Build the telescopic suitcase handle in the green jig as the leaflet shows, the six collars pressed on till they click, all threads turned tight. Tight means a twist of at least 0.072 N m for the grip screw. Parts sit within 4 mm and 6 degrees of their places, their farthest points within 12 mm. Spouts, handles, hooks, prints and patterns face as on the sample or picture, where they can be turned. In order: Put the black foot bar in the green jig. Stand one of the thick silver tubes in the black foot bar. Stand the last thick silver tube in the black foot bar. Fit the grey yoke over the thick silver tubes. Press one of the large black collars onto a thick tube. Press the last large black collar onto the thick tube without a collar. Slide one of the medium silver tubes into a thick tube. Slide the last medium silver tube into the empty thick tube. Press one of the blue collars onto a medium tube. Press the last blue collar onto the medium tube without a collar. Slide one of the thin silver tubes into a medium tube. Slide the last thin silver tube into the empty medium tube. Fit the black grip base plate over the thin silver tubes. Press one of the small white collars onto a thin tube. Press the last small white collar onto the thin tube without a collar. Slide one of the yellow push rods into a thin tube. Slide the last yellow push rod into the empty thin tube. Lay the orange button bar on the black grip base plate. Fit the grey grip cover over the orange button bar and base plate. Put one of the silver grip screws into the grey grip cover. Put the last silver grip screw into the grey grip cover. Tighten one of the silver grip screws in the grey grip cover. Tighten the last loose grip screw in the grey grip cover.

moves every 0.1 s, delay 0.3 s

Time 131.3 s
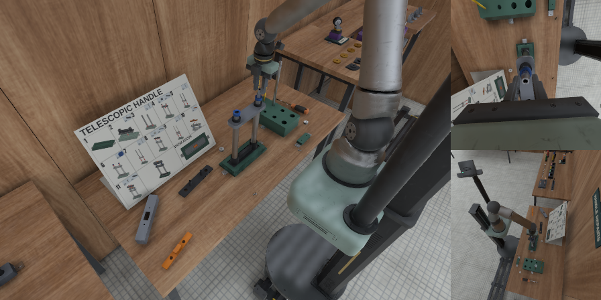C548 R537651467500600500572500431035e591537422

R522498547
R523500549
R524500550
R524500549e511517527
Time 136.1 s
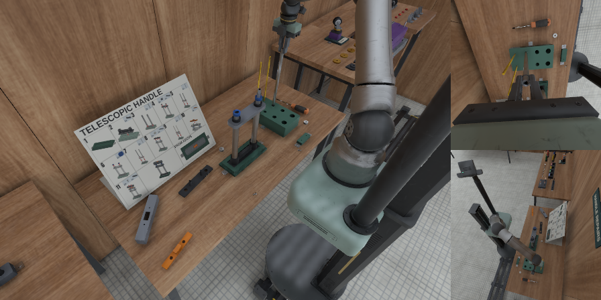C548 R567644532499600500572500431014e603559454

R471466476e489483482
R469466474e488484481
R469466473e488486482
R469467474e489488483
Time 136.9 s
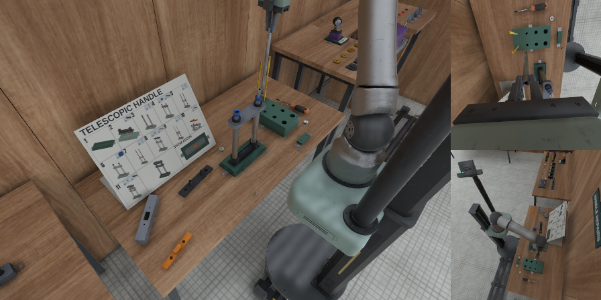C548 R545611513500600500572500431014e595545438

R472470467
R475472464
R477475461
R480478457
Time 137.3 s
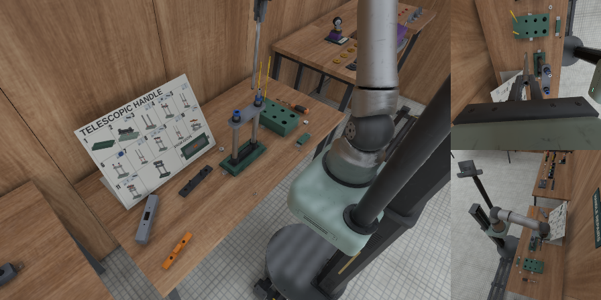C548 R533599502499600500572500431014e591542433

R483481454
R487484452
R489486451
R489487450
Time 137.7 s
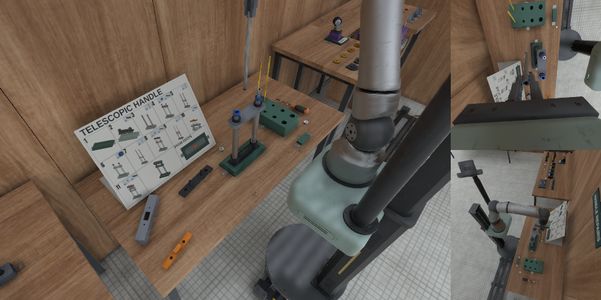C548 R523588484499600500572501431014e589537422

R489487450
R489487451
R490489455
R493499468
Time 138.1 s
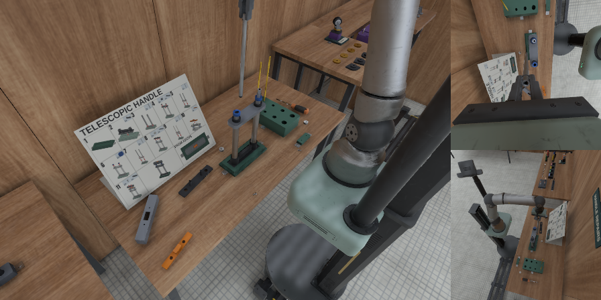C548 R518582462499600500572501431014e590532408

R496508482
R498508493
hold
hold
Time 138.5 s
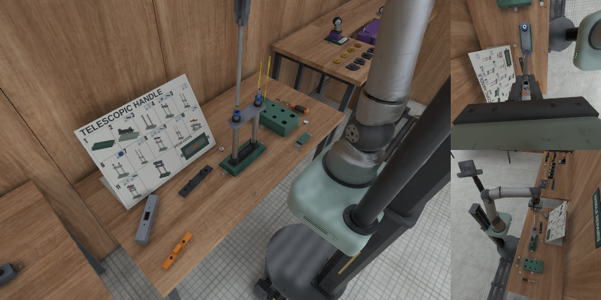C548 R515580445499600500572501431014e591529397

hold
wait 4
R499505501
R499509501
R500510500
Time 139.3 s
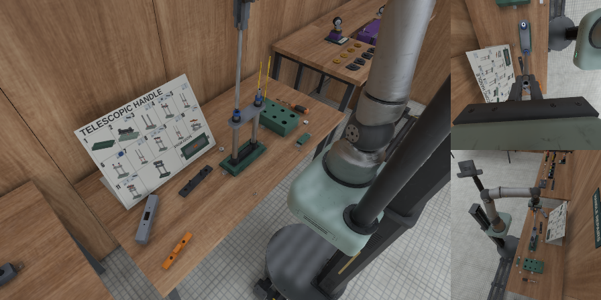C548 R515581444499600500572500431014e591529396

R500508499
R500507500
R500506500
R500504500
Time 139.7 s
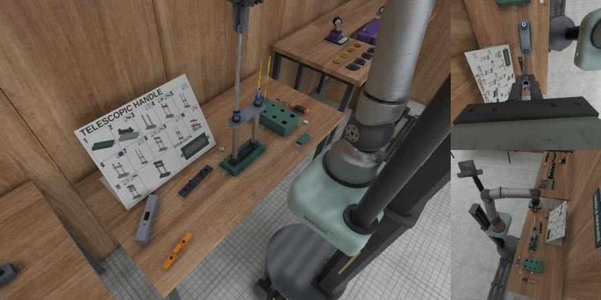C548 R514584444499600500572500431014e591529396

hold
hold
hold
R500510500
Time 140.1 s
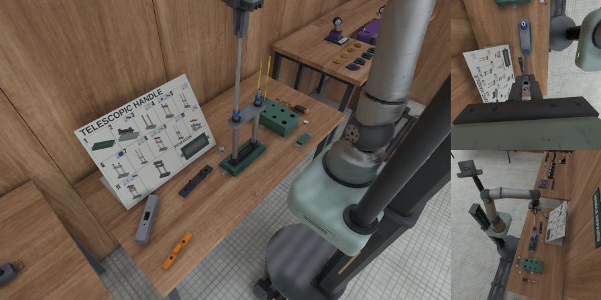C548 R514587444499600500572501431014e591529396

R500522500
R500532500
R500538500
R500541500
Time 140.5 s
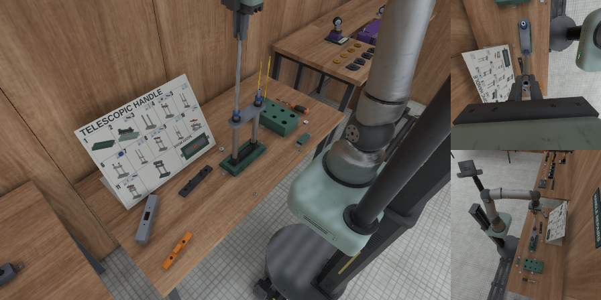C548 R514590444499600500572500431014e591529396

R500541500e499502513
R500541500e498503516
R501541501
R500542499
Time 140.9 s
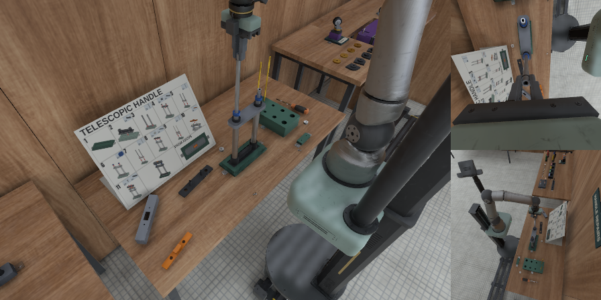C548 R514607444500600500572500431014e590529398

R500541500
R500541500
R500541500
R500539500
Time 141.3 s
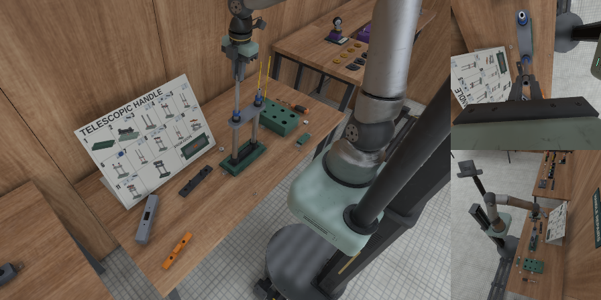C548 R514628444499600500572500431014e588532407

R500536500
R500528499
R500520499
R500515500
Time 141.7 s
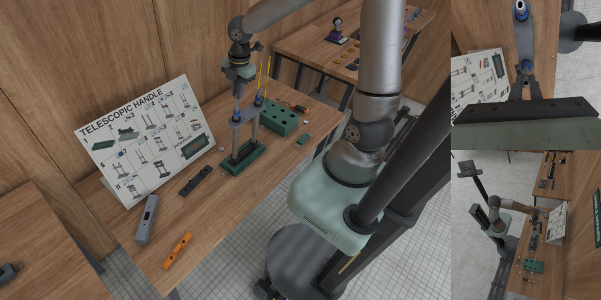C548 R514645444499600500572500431014e583535415

R501512500
R500507500
R500502500e501502505
hold
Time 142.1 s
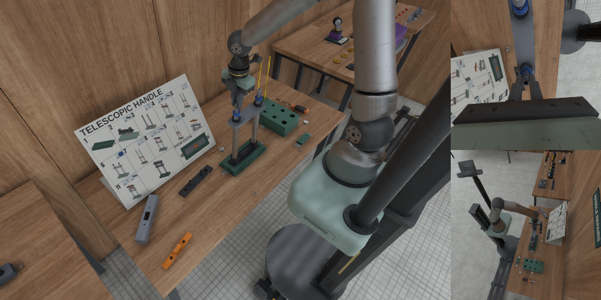C548 R514652444499600500572500431014e581537418

hold
R500500500500500500510
R500500500500500500509
hold
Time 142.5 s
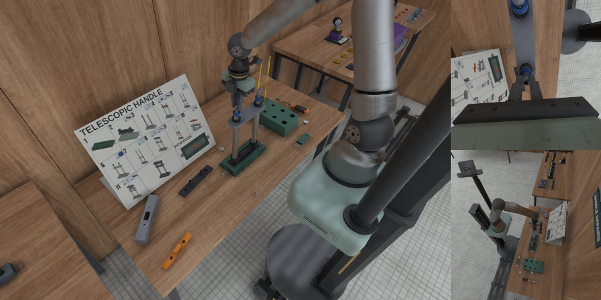C548 R514654444499600500572500431014e581538420

hold
hold
hold
hold
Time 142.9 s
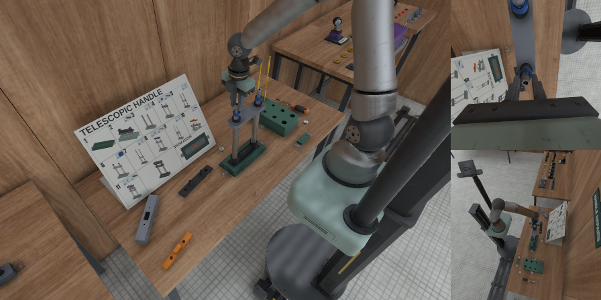C548 R514654444499600500572500431023e581538420

hold
hold
R500488500500500500533
R497480498
R483493491
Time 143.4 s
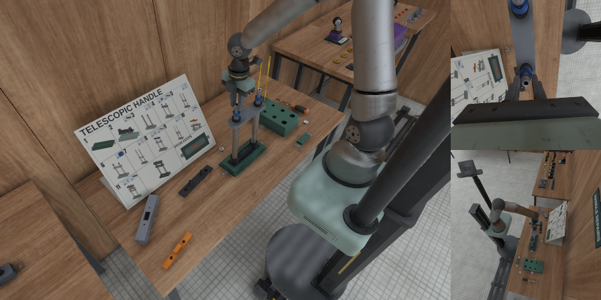C548 R514654444499600500572500431023e581538420

R468513484500498499500
R465530482
R470539483500498500500
R474545486500498501500
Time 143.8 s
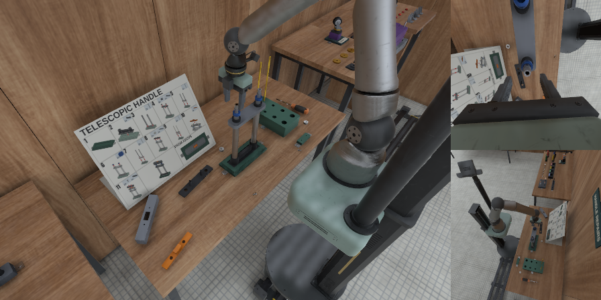C548 R507652441500600500573500432056e577539420

R475547487500498501500e463528517
R476548487500498500500e462530515
R476548488500498500500e461532509
R476547487500497501500e462533505
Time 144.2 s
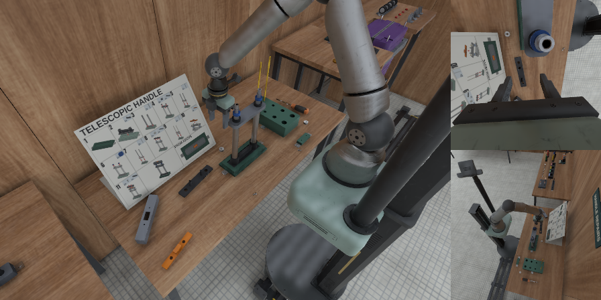C548 R496668435500600500575500434056e565546426

R476547487e463534502
R476547487500498500500e463536499
R476547487500498500500e465538497
R477546488501498501500e468538496
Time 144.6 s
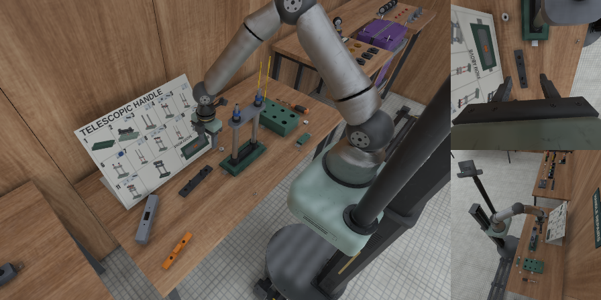C548 R486689429500600500577500436056e548560431

R479543489501498501500e471537495
R486535493e479530495
R493526496
R498514499
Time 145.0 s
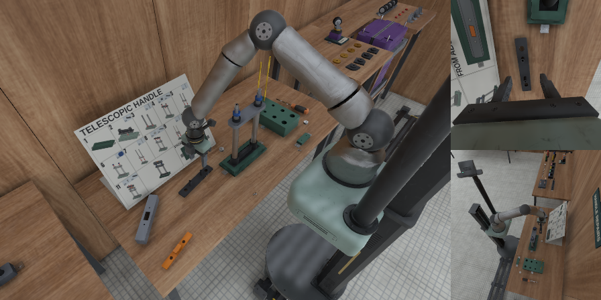C548 R476710423500600500579500439056e532577430

R499504500500499500500
hold
R500499500
hold
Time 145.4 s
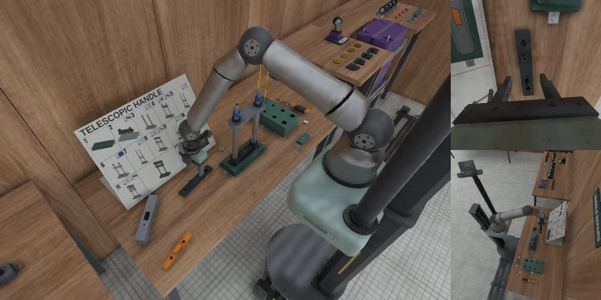C548 R473719422500600500579500439056e526587428

hold
R500510500
R500520500
R500524499
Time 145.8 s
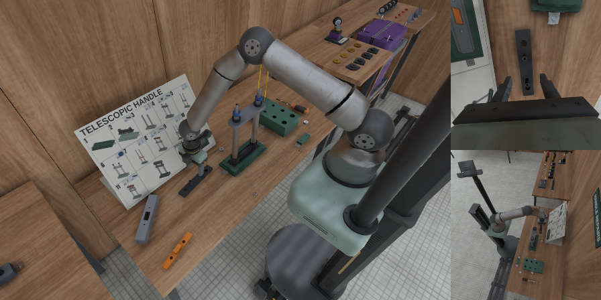C548 R473719422500600500580500440056e526587428

R500522500
R500519500
R500518500
R500517500
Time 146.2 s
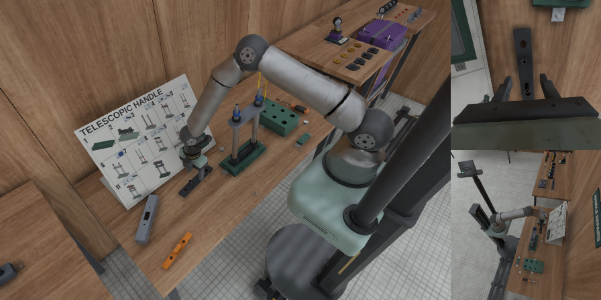C548 R473727422500600500580500440056e523592428

R500516500
R500510500
hold
hold
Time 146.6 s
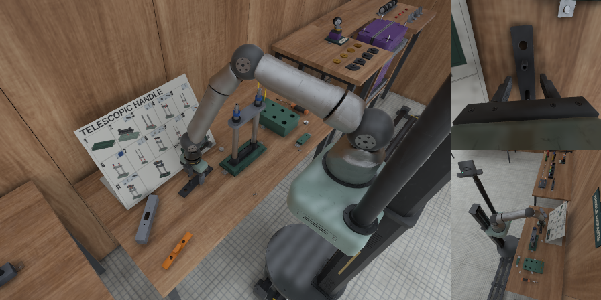C548 R473735422500600500580500440056e520599427

hold
R500500500500501500460
R500500500500501500460
R500500500500500500462
hold
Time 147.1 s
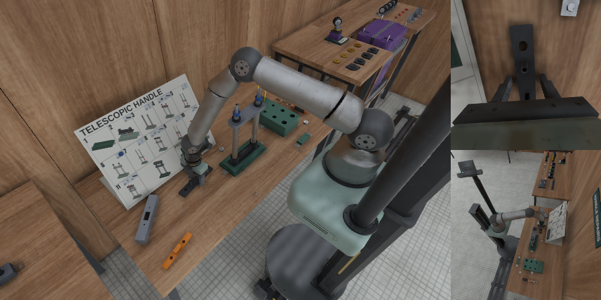C548 R473736422500600500580500440056e520601427

hold
hold
R501488500e504492504
R501476502
R504463508
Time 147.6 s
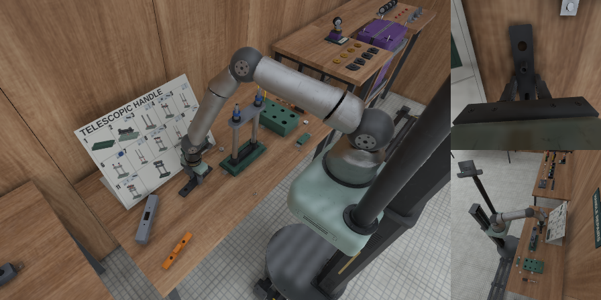C548 R473736422500600500580500439035e520601427

R508456514500501500500
R510451518
R511451519499502500500e528465514
R511452520e530467513
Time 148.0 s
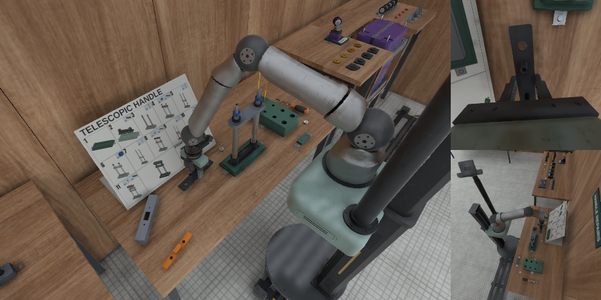C548 R474724424500600500579500439035e523593429

R511451520500501499500e530468509
R510451519500501499500e530469506
R510451520500502500500e530470503
R511451520e530472502
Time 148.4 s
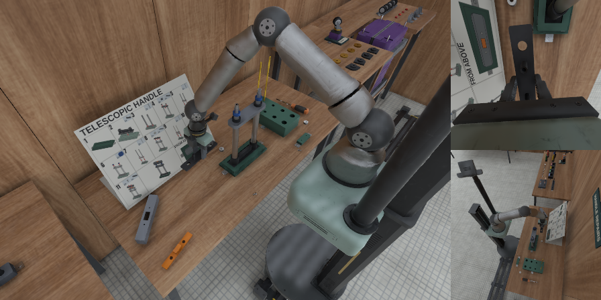C548 R478703433499600500578500437035e535576433

R511451519500501499500e530474500
R511451519500501499500e528477498
R511452519500502500500e528478496
R515452519
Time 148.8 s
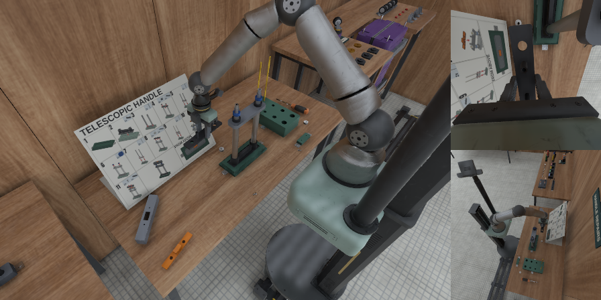C548 R484678442500600500577500436035e552560435

R521455518500501500500
R529460515500502499500
R537466512
R544474509500501500500
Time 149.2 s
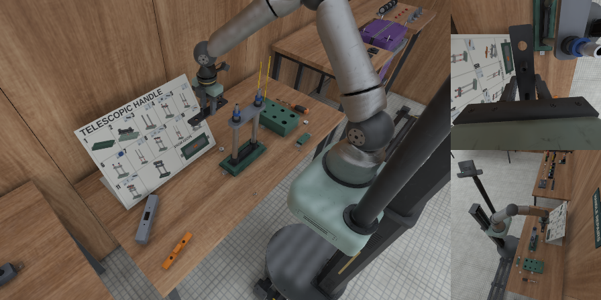C548 R489660450500600500575500434035e561553433

R549480507500502500500e537478480
R550484504
R547488503
R535496502500501499500
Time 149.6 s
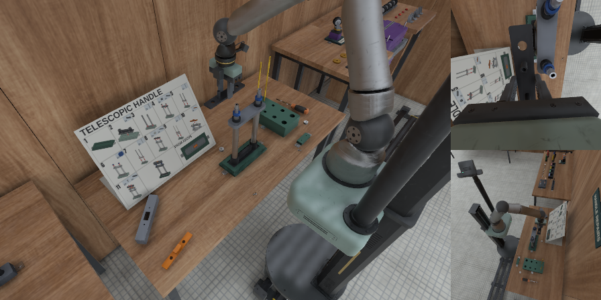C548 R507646454500600500574501433035e576542426

R522503501
R510504501
hold
hold
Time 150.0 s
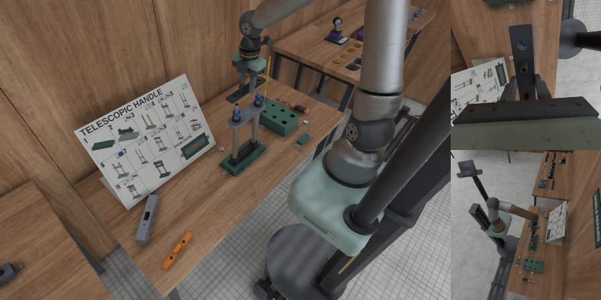C548 R524642456500600501573500431035e588535416

hold
R500501500502500503500
R500503500506500507500
R501504499509500510500
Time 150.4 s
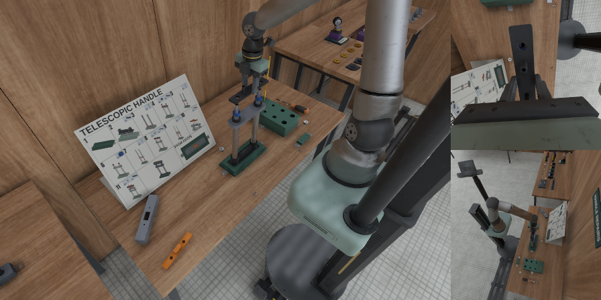C548 R526643456501600500573500431035e589534415

R501505498512500512500
R501505498513501513500
R501505498513501514500
R500505499513500513500
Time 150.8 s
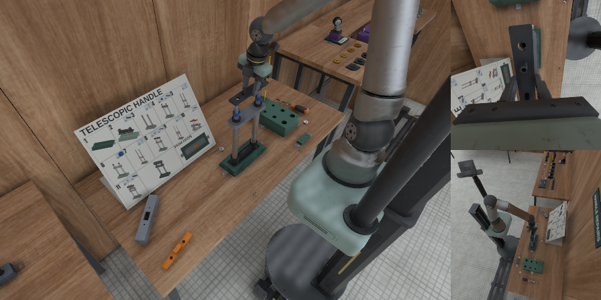C548 R526645456489599510572515432035e591532410

R501504499512500512500
R501503499510500510500
R500502499507500507500
R499503498503500504500
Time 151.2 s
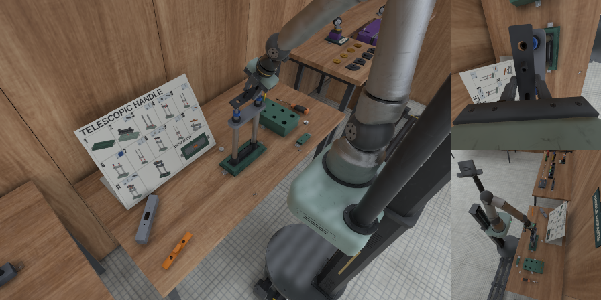C548 R526647455470591529566542437035e593529399

R499504499
R498503502
R496501504
R496500505
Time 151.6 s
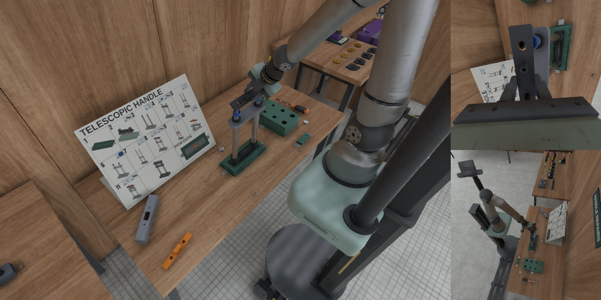C548 R527648454462585536561553441035e593529395

R497500504
R499500504
R501500504
R501500502
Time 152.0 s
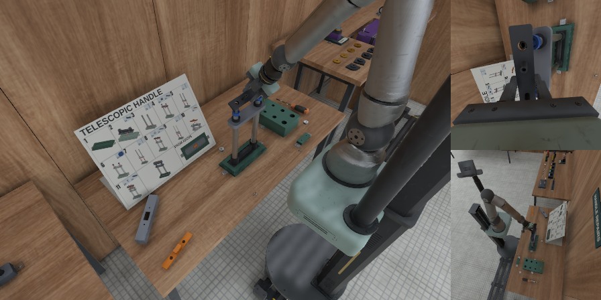C548 R525649456462585537561553441035e591529396

R500500500
R499501500499500498500
R500501500497500496500e506501512
R500500500495500496500
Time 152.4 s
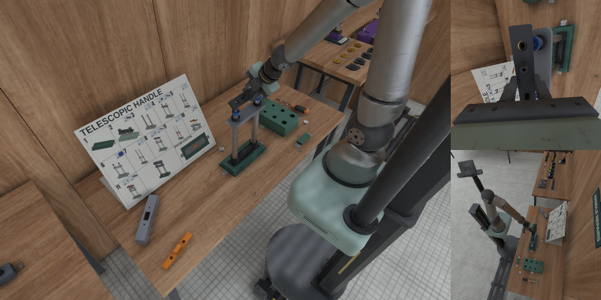C548 R525649457462585537561553441035e590529397

R500499500495500496500
R499500500495500495500
R499501499494500494500
R500501500491500492500e504505521
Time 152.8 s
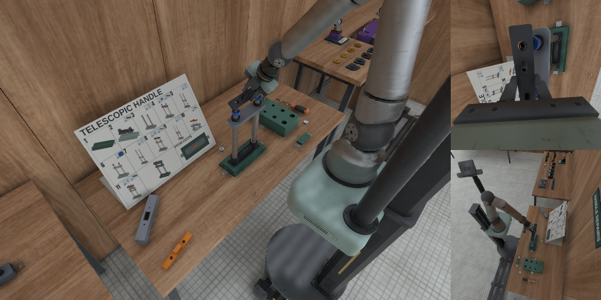C548 R525649457467588533563547438035e592530401

R500501500489499489500
R500502500488500487500
R499503500487500487500
R499503500487500487500
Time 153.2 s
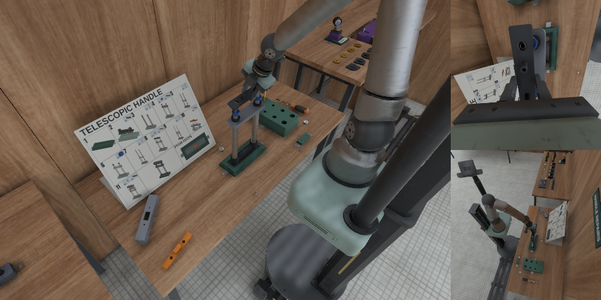C548 R525649457477595522568532434035e593531407

R501503500489500488500
R502502498494500493500
R503501497
hold
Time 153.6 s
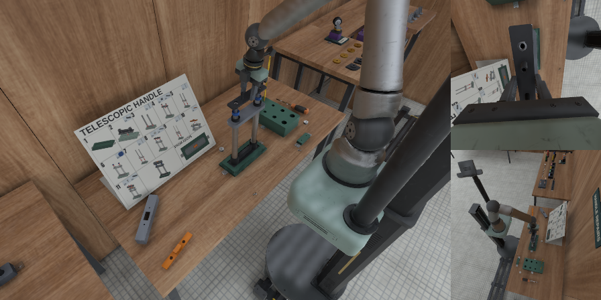C548 R525651457496600503572505431035e591536421

hold
hold
R500500500
R500501500
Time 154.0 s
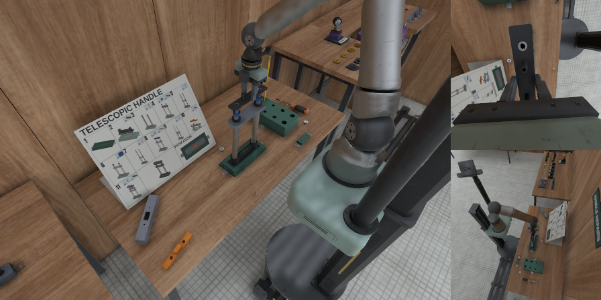C548 R526651456500600500572500431035e590538424

R500503500e502502505
R501505500
R501506500
R500505499
R500505500
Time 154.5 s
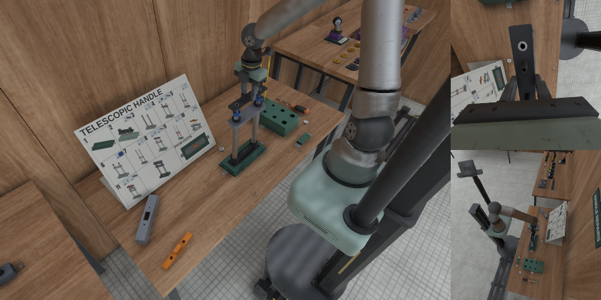C548 R526652456500600500572500431035e590538425

R500505500
R500500500
hold
hold
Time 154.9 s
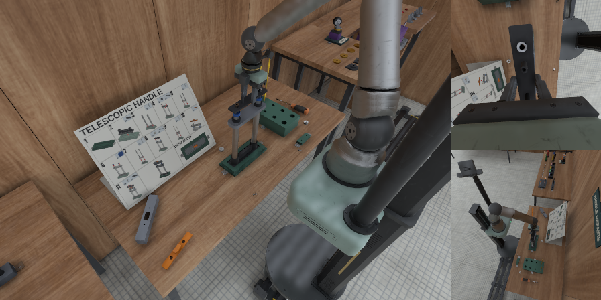C548 R526654456500600500572500431035e590539426

hold
hold
hold
R500500500500500500510
R500500500500500500509
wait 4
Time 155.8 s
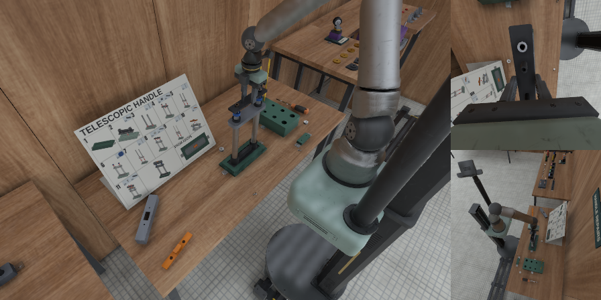C548 R526654456500600500572500431035e590539426

hold
hold
R501489499
R503478496
R510470486500501500500
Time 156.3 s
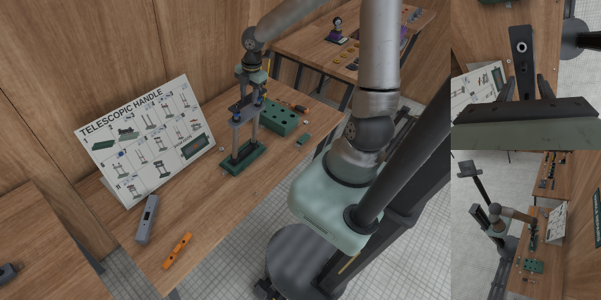C548 R526654456500600500572500431044e590539426

R518468477500502500500
R529474477500503500500
R535486485499504500500
R535507503499503500500
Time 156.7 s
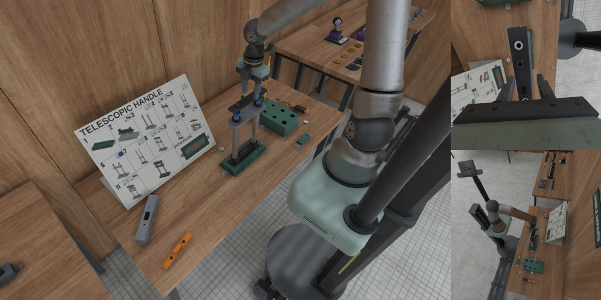C548 R529644452500600500571500430044e594532411

R533525520500503500500
R531534528499503499500
R530535528500502499500e513510543
R529535528500502500500e513512542
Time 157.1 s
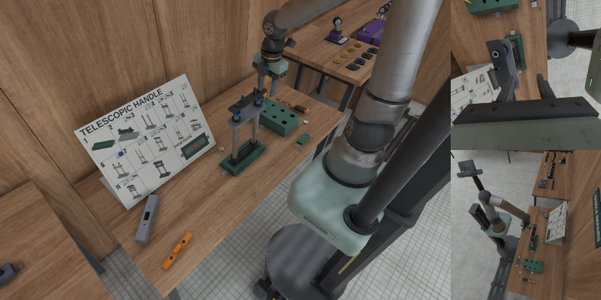C548 R541640448499600501568501427044e596529398

R529534529500503500500e511514539
R528534529501503500500e510516537
R529534529501502500500
R529534529500502500500
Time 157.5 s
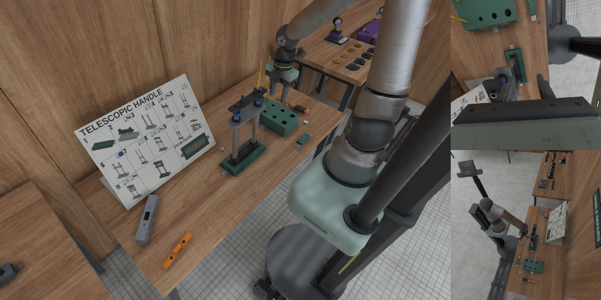C548 R556657462500600499565500424044e602535419

R529534528500503500500
R529534528501503500500
R529534528501502500500
R529534529500502500500e513526531
